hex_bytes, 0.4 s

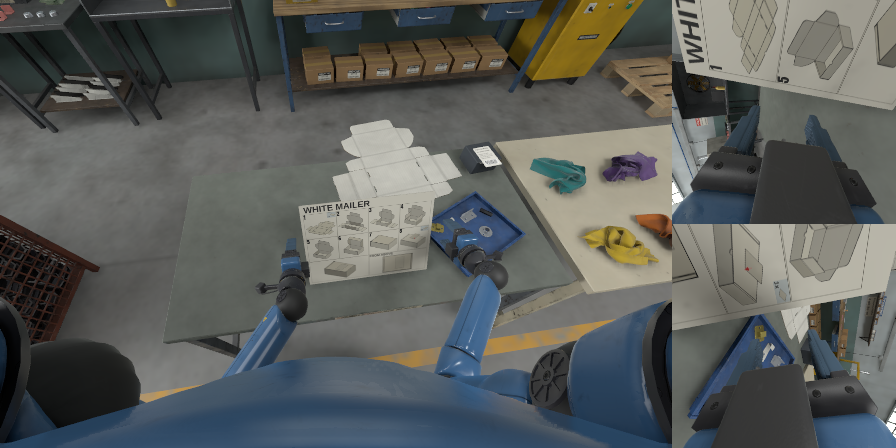R 359 754 438, -13 50 86, -7 -87 50, 66. L -131 752 366, -12 50 86, 7 87 -50, 66. Base. Head 0 58. Camera 915, 0 85 53, 100 0 0

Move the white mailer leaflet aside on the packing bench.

85780499D8008008004D584C80D9A08008008004C37FE804800800800
